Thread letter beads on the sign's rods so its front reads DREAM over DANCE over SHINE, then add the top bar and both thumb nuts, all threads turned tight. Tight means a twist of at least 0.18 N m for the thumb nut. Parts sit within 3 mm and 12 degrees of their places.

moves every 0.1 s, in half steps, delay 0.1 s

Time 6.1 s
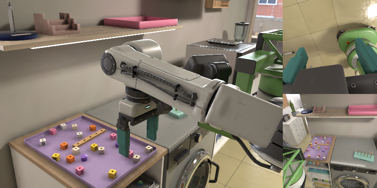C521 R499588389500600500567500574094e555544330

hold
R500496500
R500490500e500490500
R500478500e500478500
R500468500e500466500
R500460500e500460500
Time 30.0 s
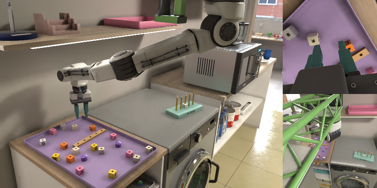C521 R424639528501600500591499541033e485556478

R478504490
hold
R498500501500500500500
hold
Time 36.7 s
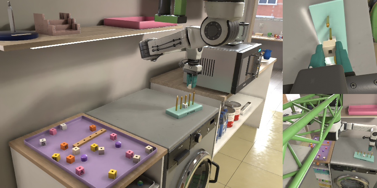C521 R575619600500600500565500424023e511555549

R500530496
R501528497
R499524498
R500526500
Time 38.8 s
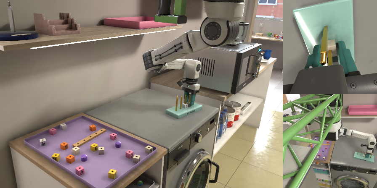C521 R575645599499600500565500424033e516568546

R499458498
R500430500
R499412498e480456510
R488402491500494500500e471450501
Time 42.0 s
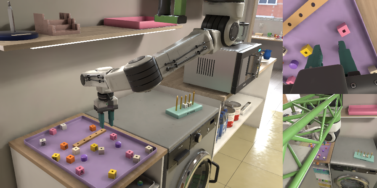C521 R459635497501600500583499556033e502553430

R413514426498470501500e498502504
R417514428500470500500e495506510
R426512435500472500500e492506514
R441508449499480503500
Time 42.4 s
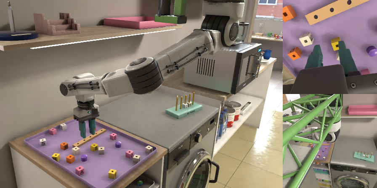C521 R441638481501600500569499573033e501553432

R462506467499486503500
R482504485
hold
R500500500500500500500
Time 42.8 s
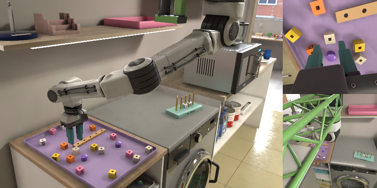C521 R434639475500600500562500578033e500554434

hold
hold
hold
R500512500
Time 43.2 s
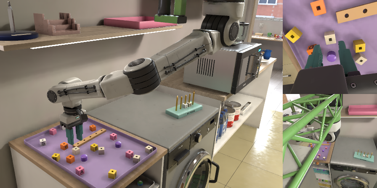C521 R434639475500600500562500578033e501554434

R499526503
R499540503
R501546502
R501540502
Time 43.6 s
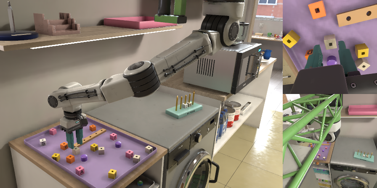C521 R434647475500600500562500579033e501559437

R501528502
R500514500
hold
R500500500
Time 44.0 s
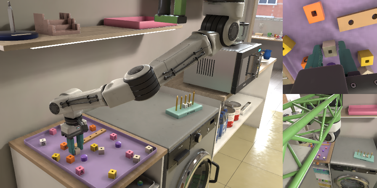C521 R434651475500600500562500578033e501561438

R502500499500498500481
hold
hold
hold
hold
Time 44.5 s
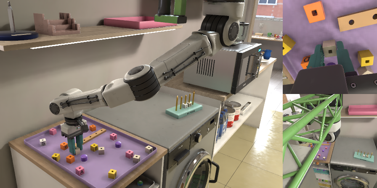C521 R434651475500600500561500579024e501561438

hold
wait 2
R500482500e496484493
R501460502
R506432506500504500500
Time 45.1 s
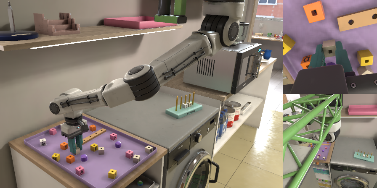C521 R434649475500600500561500579023e500558436

R520420518500510500500
R545436540500518500500
R572462562500524500500e505474478
R585480575499528498500
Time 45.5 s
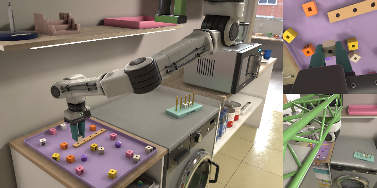C521 R441635481499600500568500573023e502551430

R587484574499530498500
R588486576501530497500
R588484576502530499500e492496510
R586486577502528499500e486494515
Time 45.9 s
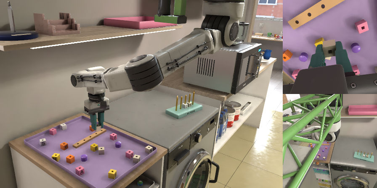C521 R459632497500600500582500557023e501550430

R586486577500528500500e479494524
R587484574499528498500
R587484574499530498500
R586486577502530499500
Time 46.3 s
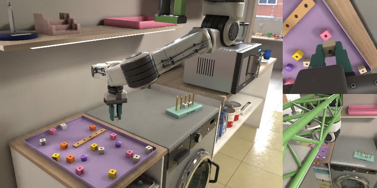C521 R477628513500600500592500538023e497550437

R586486577500528500500
R588484576500528500500e466504567
R587484574500530500500e465504574
R585484575502530499500e470508581
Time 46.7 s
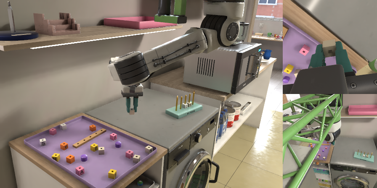C521 R495625529499600500598501518023e490551450

R586484577501528497500e472512594
R588486576499528498500e475512602
R587486574500528500500e481512607
R585484575500528500500
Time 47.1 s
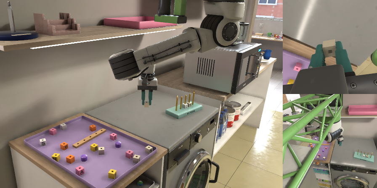C521 R513622545500600499600500497023e484554471

R585484575500530500500
R588486576502530499500
R587486574502528499500
R587486574500528500500e519502624
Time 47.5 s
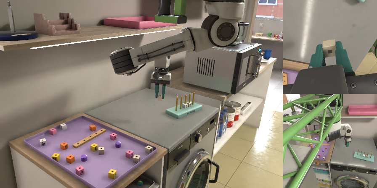C521 R531619561500600500597500475023e485556497

R585488575500528500500e526496624
R586492577502530499500e538498622
R588498576502530499500e545500613
R588498576502528499500
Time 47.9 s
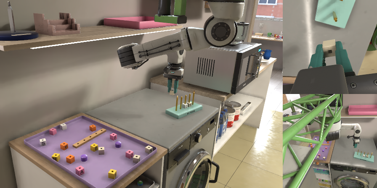C521 R550617577500600499589500455023e492556522

R587500574502528499500
R586500577502528499500
R585500575501528502500e569490596
R583498572501528502500e571486588
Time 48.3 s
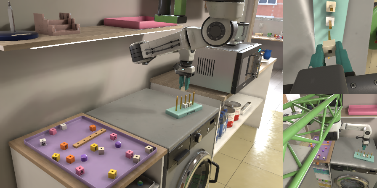C521 R568617593500600499578499438023e506555544

R577498566502526499500e569488573
R560498553502520499500
R538500536502514499500
R518500517
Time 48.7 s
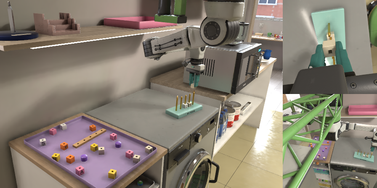C521 R582617606500600500567500426023e518553556

R506498506
hold
hold
hold
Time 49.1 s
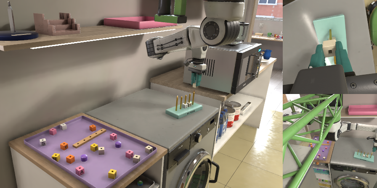C521 R584617607500600500566500424023e519553556

R495506496
R492512491499500503500
R492514491
R496516493
R498520497
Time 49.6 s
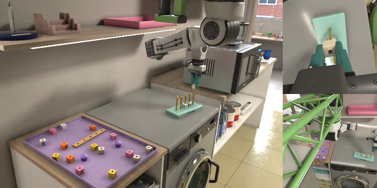C521 R583620606499600500566500424023e518555555

R499522498
R500522500
R500524500
R500526500
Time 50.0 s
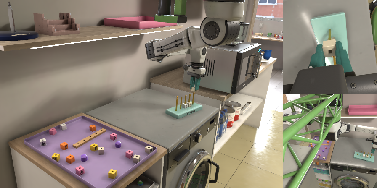C521 R582624606499600500566500425023e519557554

R502528499
R500536500
R500542500e505514497
R500546500
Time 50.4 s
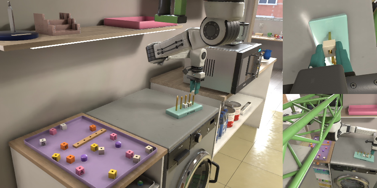C521 R582631606499600500566500424023e520561554

R500546500
R500546500
R500544500
R500534500
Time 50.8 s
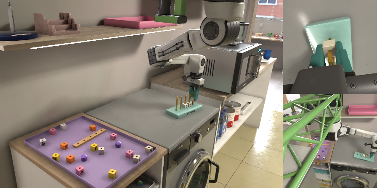C521 R582641606499600499566500424023e522566553

R500522500500500500510
hold
hold
R500500500
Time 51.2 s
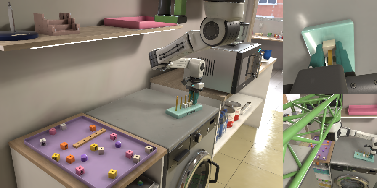C521 R582645606499600500566500424026e523567552

hold
hold
hold
hold
R500480500
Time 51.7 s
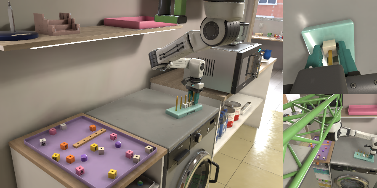C521 R582646606499600500566500424033e523567552

R500458500
R500428500e483462510
R499408498e478452511
R486400488500498500500e468452501
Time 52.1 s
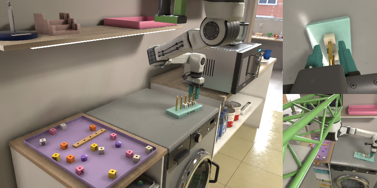C521 R582632606499600500565500424033e520560554

R470412474500496500500e456460485
R443444452500494500500e438476458
R423478434497490499500e426494432
R412498424497488499500e422502414
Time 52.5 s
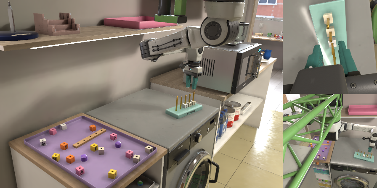C521 R571619596499600500569500428033e507555545

R412502424500490500500e427502406
R411504423500490500500e433500400
R411504423498490501500e441498398
R411504425498490501500e444492391
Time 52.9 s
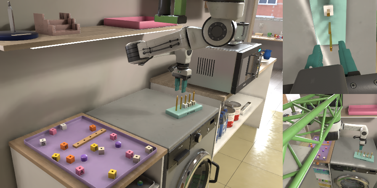C521 R551620578499600500575500434033e493555524

R411506425500490500500e452490386
R411508425500490500500e459488382
R412510424497490499500e469488383
R412512424497488499500e478486382
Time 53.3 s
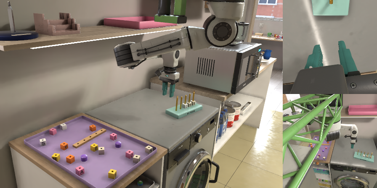C521 R534622564500600500579500439033e484553500

R412512424500488500500e486482384
R412512424500490500500
R412512424500490500500
R411512425500490500500
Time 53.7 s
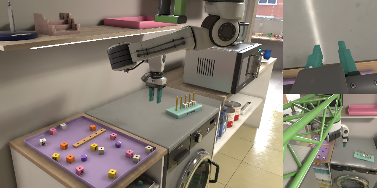C521 R515624548500600500584500445033e482549474

R412514424498490501500
R412514427498490501500
R411514425500490500500e522478412
R412512424500490500500e524478420
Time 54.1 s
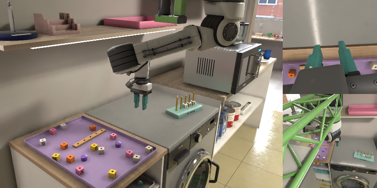C521 R497628533500600500587500452033e486545454

R412512424500488500500e526484431
R413512426500488500500e527490440
R412512427500490500500e525490448
R412512427501490502500e524494455
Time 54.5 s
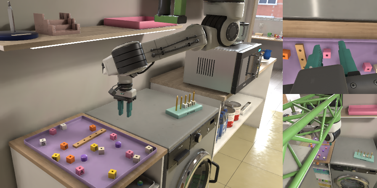C521 R478630517501600500591499459033e492542441

R412514424501490502500e523496461
R412512424500490500500
R412512424498490501500
R411514425498488501500
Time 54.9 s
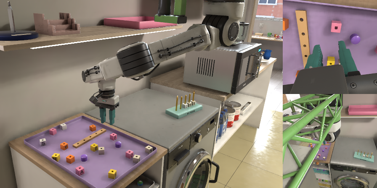C521 R459633501500600500594500466033e496543434

R412514427500488500500e508508493
R413512426501490502500e503508498
R413512426501490502500e499512505
R412512424500490500500e495516515
